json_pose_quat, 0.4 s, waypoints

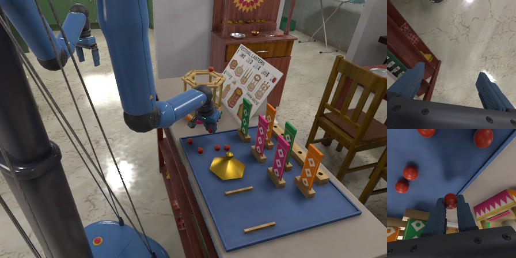R 502 -254 874, 41 -4 -91, 8 100 0, 22. L 482 418 1044, 0 0 -100, 0 100 0, 94. Base. Camera -376 -631 1535, 72 38 -57, 49 -87 3
{"right": {"position": [0.502, -0.254, 0.874], "rotation": [0.211, 0.040, 0.977, -0.011], "gripper": 0.022}, "left": {"position": [0.482, 0.418, 1.044], "rotation": [0.000, 0.000, -1.000, 0.000], "gripper": 0.094}, "base": [0.000, 0.000, 0.000]}

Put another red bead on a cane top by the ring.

{"right": {"position": [0.559, -0.200, 0.994], "rotation": [0.210, 0.040, 0.977, -0.010], "gripper": 0.017}}
